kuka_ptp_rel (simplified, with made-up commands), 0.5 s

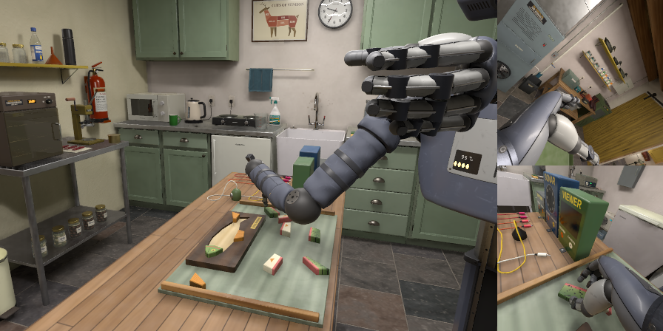R joints 41 14 96 88 -81 -74 100, 97 -703 881, -10 -40 -91, -98 19 2, 18, tips 15 24 124, 15 70 125, 6 44 74, -10 41 66, -21 39 59. L joints 57 14 -32 128 -2 -95 129, 573 79 1370, 77 -63 -1, -63 -77 12, 96, tips 15 12 123, 21 -106 124, 4 -106 125, -13 -107 122, -28 -104 102. Torso joints 774. Base. Camera 826 288 1358, -51 -82 -26, -85 53 1

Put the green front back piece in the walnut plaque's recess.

R: PTP_REL {A1 -1.29, A2 -0.45, A3 1.01, A4 -2.93, A5 0.16, A6 1.01, A7 3.58}
R: GRIP(29.3)
R: SET_thumb({thumb_x -0.2, thumb_y -8.1, thumb_z 0.0})
R: SET_index({index_x 0.1, index_y 9.0, index_z 0.1})
L: PTP_REL {A1 -0.04, A2 0.05, A3 0.06, A4 0.00, A5 0.05, A6 0.05, A7 -0.01}
